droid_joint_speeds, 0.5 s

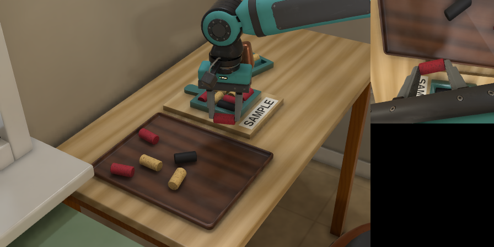R joints 5 -9 117 0 72 82, 548 -41 84, 0 1 -100, 100 4 0, 48. Camera 350 905 729, 24 -79 -57, -96 -27 -4

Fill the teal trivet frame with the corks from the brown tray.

[0.56, 0.10, -0.13, 0.01, 0.03, -1.21, 0.61]
